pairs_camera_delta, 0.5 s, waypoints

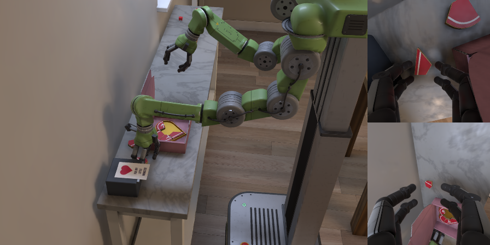R -43 -259 1834, -49 68 55, 86 48 16, 50, tips 18 -33 147, 18 33 147, -18 33 147, -18 -33 146. L -142 138 1616, 0 78 63, 52 -54 66, 45, tips 18 19 147, 18 -41 147, -18 -40 147, -18 20 147. Base. Camera 1154, 0 -77 -64

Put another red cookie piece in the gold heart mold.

R: position x=-1 y=+0 z=+0 grip=+1 thumb thumb_x=+0 thumb_y=+0 thumb_z=+0 index index_x=+0 index_y=+0 index_z=+0 middle middle_x=+0 middle_y=+0 middle_z=+0 ring ring_x=+0 ring_y=+0 ring_z=+0 | L: position x=-1 y=+3 z=+1 rotation rx=+0.5 ry=+0.3 rz=+0.0 grip=-16 thumb thumb_x=+0 thumb_y=-6 thumb_z=+1 index index_x=+0 index_y=+10 index_z=+0 middle middle_x=+0 middle_y=+10 middle_z=-1 ring ring_x=+0 ring_y=-6 ring_z=+0 | base forward=+0 left=+0 turn_left=+0.0
